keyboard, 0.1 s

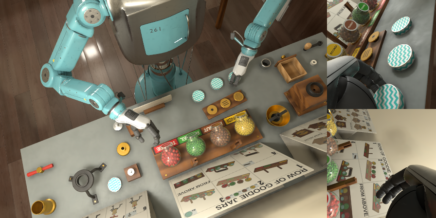R -97 810 184, 26 77 -58, 87 -45 -20, 45, tips 15 16 124, 21 76 126, 4 77 125. L 278 997 524, 0 100 1, 34 -1 94, 50, tips 15 -13 124, 21 -78 125, 4 -79 125. Base. Camera 1853, -5 94 35, 100 6 0

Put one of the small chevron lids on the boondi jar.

R> d6 f1 w1 x1 L> a1 r5 s1 x16 thumb 0 -1 0 index 0 2 0 middle 1 3 0
